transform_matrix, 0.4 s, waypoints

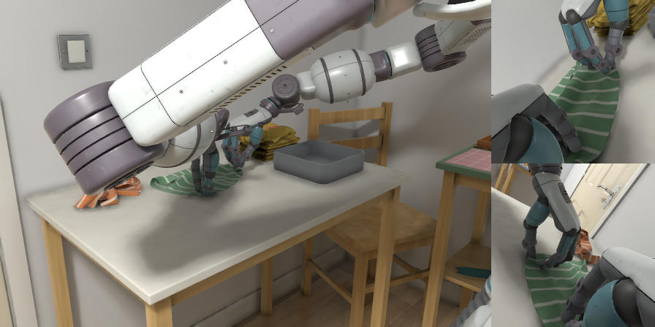R 693 -193 49, 10 19 -98, 47 85 21, 0, tips 20 50 151, 31 64 154, 6 63 154. L 668 -29 19, 4 -3 -100, -84 54 -5, 16, tips 22 -42 151, 30 -77 152, 6 -81 153. Camera -117 753 439, 61 -73 -30, -77 -64 0
right matrix: -0.874 0.475 0.102 0.693 0.485 0.854 0.187 -0.193 0.002 0.213 -0.977 0.049; gripper: 0.000; thumb: 0.020 0.050 0.151; index: 0.031 0.064 0.154; middle: 0.006 0.063 0.154
left matrix: -0.545 -0.838 0.042 0.668 -0.839 0.544 -0.030 -0.029 0.003 -0.052 -0.999 0.019; gripper: 0.016; thumb: 0.022 -0.042 0.151; index: 0.030 -0.077 0.152; middle: 0.006 -0.081 0.153

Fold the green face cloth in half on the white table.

right matrix: -0.874 0.475 0.102 0.694 0.486 0.854 0.187 -0.193 0.002 0.213 -0.977 0.049; thumb: 0.022 0.068 0.144; index: 0.030 0.052 0.149; middle: 0.006 0.057 0.151
left matrix: -0.545 -0.837 0.057 0.665 -0.839 0.544 -0.035 -0.027 -0.001 -0.067 -0.998 0.016; gripper: 0.000; thumb: 0.023 -0.056 0.148; index: 0.029 -0.067 0.151; middle: 0.006 -0.074 0.151
